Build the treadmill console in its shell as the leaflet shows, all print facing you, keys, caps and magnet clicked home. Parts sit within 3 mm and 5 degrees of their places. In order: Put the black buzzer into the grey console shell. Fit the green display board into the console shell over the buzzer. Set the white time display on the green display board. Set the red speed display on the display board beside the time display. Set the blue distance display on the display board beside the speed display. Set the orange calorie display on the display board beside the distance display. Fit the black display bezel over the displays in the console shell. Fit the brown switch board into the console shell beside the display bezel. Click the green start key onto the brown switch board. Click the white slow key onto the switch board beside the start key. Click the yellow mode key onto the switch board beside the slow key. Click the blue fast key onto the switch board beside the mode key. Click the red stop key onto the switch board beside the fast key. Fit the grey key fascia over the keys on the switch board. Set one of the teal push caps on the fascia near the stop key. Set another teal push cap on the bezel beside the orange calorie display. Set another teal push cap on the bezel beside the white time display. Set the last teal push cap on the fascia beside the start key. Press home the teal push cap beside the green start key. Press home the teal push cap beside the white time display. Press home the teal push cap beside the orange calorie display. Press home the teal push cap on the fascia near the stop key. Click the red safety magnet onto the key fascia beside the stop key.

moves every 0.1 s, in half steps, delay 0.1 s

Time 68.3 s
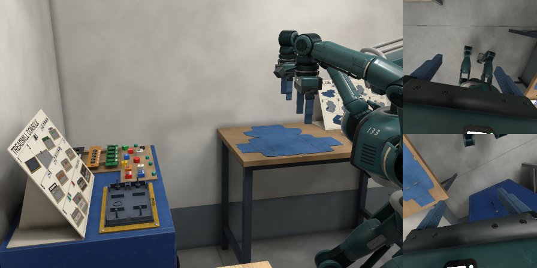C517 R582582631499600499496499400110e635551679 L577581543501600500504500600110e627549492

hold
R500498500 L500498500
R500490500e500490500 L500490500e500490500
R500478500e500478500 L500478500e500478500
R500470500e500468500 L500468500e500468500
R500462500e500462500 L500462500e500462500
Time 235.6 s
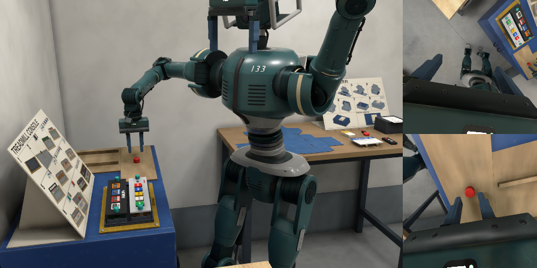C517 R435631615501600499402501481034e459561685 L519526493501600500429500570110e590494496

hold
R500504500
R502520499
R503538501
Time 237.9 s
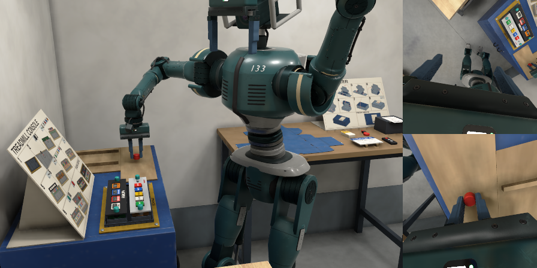C517 R435636615501600499402501482024e458560684 L519526493501600500429500570110e590494496

R511462430
R513486407
R517496398
R518500397
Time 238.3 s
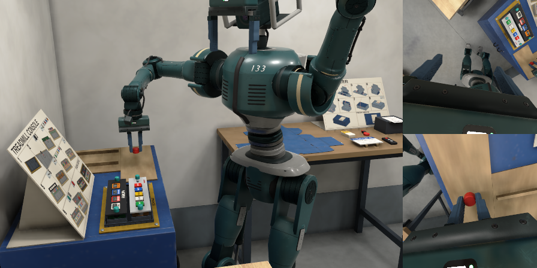C517 R437626601501600500402501481024e447558674 L519526493501600500429500570110e590494496

R517500398e435476395
R516498396e444476391
R517498395e455482389
R517500398e467488386
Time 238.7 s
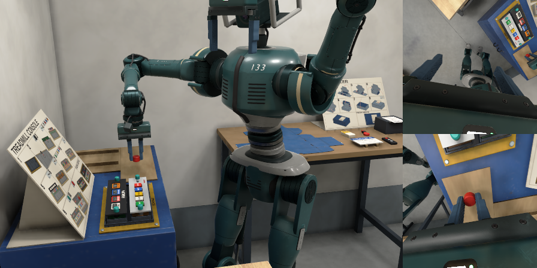C517 R441626578501600500402501482024e432553650 L519526493500600500429500570110e590494496

R517498398
R519500401
R514508423
R510516447
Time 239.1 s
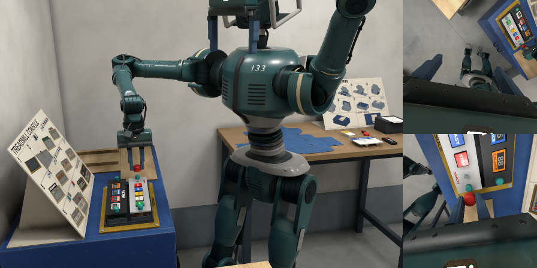C517 R445626555501600501402501482024e427552625 L519526493501600500429500570110e590494496

R505512474
hold
hold
hold
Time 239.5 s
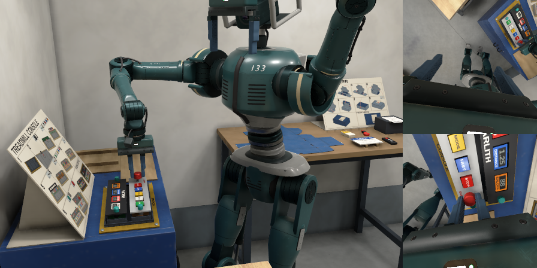C517 R447628548501600500402501482024e427553618 L519526493501600500429500570110e590494496

R498506501
R497512502
R497514502
R498514501
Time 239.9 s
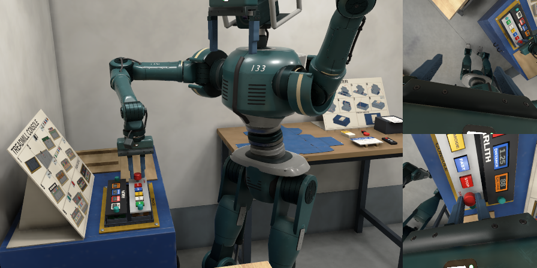C517 R447629548501600500402501482024e427553618 L519526493501600500429500570110e590494496

R500516500
R500518500500498500500
R500514500
R500512500
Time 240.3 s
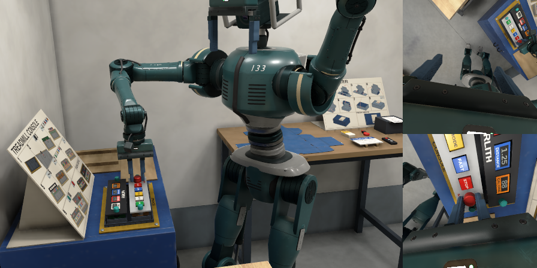C517 R446632548500600500402500481024e426555617 L519526493501600500429500570110e590494496

R500504500
R500496500
hold
R500496500
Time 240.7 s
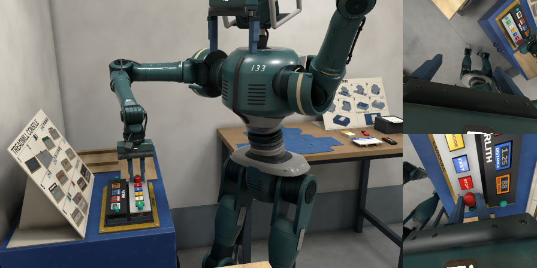C517 R446632548501600500402501481024e426555618 L519526493501600500429500570110e590494496

hold
hold
R500496500500500500521
hold
hold
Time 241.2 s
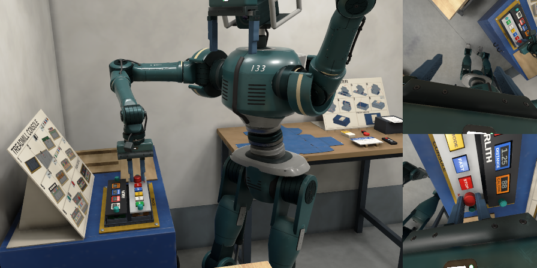C517 R446631548501600500402501481029e426555618 L519526493501600500429500570110e590494496

hold
hold
hold
R500488500
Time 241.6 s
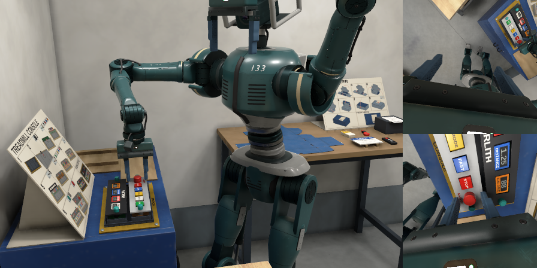C517 R446631548501600500402501481045e426554618 L519526493501600500429500570110e590494496

R502466499
R513444494e502470499
R530430488e504460488
R549430481e505468474
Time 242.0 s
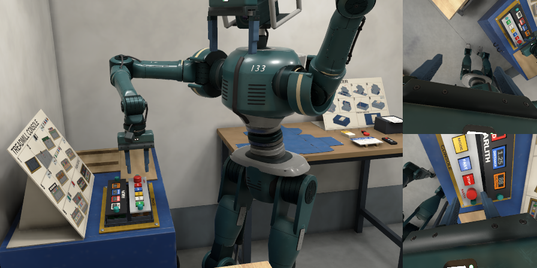C517 R448622548501600500402501481045e427551618 L519526493501600500429500570110e590494496

R568440472e507470458
R577446469
R580448469
R575454473
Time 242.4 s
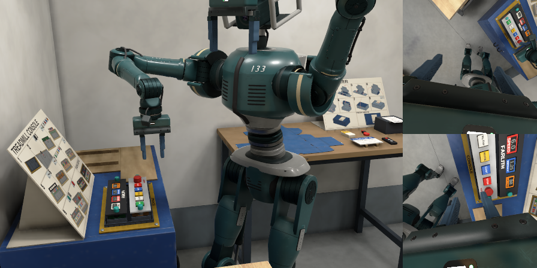C517 R463609542500600500402500481045e428544610 L519526493501600500429500570110e590494496

R557464479
R535476485
R515490493
R503498498498500501500
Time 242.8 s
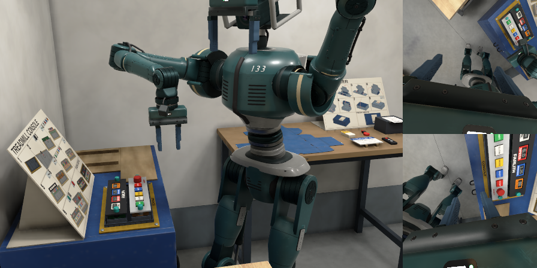C517 R475602538500600501402500481045e432539600 L519526493501600500429500570110e590494496

hold
hold
hold
hold
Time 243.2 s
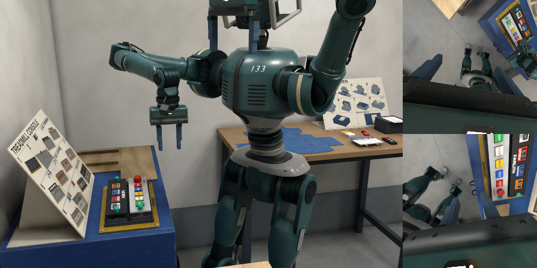C517 R475602538500600500402500481045e432538599 L519526493501600500429500570110e590494496

hold
hold
hold
hold
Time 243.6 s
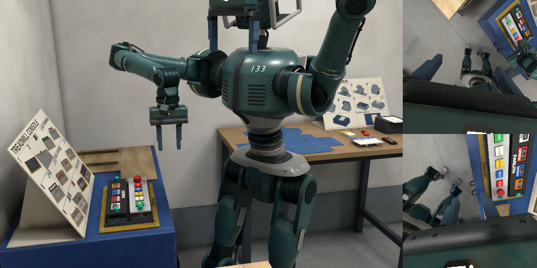C517 R475602538500600500402500481045e432539599 L519526493501600500429500570110e590494496

hold
hold
hold
hold
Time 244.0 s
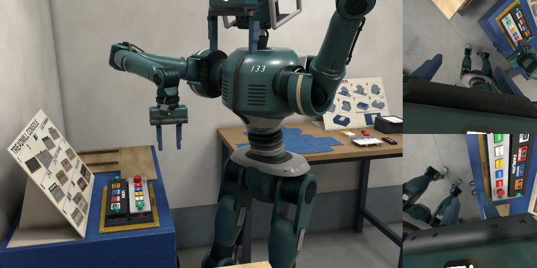C517 R475602538500600500402500481045e432539599 L519526493501600500429500570110e590494496

done
